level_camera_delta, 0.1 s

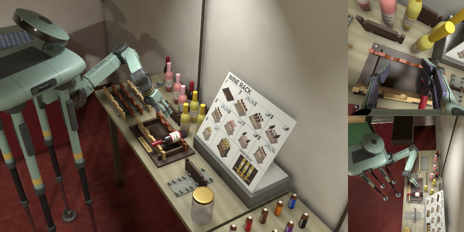R -44 1085 1475, 44 89 13, 69 -24 -68, 73. Base. Camera 1238, 1 60 80, 100 -1 0

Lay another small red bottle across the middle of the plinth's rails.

R488493558483486502500
